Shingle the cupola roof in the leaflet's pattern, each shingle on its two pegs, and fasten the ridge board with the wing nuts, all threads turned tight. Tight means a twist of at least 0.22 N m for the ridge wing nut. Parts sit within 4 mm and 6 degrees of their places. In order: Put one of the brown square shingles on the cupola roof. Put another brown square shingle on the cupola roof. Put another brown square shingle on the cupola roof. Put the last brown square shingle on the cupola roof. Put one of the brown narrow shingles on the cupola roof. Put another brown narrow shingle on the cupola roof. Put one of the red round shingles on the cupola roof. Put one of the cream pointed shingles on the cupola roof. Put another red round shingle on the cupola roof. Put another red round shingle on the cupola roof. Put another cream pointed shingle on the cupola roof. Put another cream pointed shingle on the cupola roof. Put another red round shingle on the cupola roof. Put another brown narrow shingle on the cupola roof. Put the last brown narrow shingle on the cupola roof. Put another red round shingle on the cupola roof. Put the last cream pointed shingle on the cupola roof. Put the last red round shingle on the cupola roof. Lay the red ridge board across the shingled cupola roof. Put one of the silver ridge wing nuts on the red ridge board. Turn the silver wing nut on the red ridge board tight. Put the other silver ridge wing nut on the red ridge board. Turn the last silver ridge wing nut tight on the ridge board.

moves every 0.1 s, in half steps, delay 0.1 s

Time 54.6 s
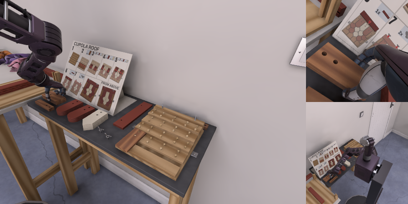C530 R383613446493600505554499584054t512505605i519571605m505572605r492534555l482533550e418530391

Rt501508500i500497500m500498500r500500499l500500499
Rt501513499i500495500m500497499r500500497l501500498
Rm500496499
Rt500513499i500492500m500494499l501500498
Rm500493499r500500498l500500498
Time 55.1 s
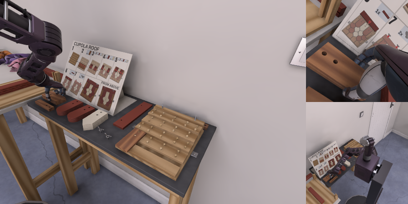C530 R383613446493600505554499584051t513507604i520571605m505571605r492534553l483533548e418530391

Rr500500498
Rr500500498l500500498
R498494499
R498482499t501513499r500500498l500501498
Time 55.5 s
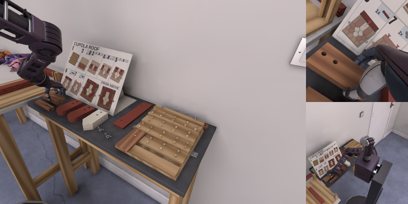C530 R383613446493600505554499584051t512507604i520570605m505570605r492534551l482533546e418530391

R502466494500504500500
R511448483500508500500e534470502
R527442465498516499500r500501498l500501499e546466493
R549450444498526499500e557474476
